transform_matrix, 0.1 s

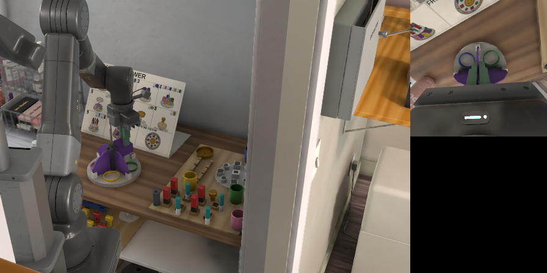R 523 -70 94, 0 0 -100, -65 -76 0, 3. Base. Camera -1002 -455 1126, 84 7 -55, 9 -100 1
matrix: 0.756 -0.654 -0.003 0.523 -0.654 -0.756 0.001 -0.070 -0.003 0.001 -1.000 0.094; gripper: 0.003
base: 0.000 0.000 0.000

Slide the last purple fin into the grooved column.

matrix: 0.756 -0.654 -0.003 0.522 -0.654 -0.756 0.002 -0.070 -0.003 0.000 -1.000 0.085; gripper: 0.000
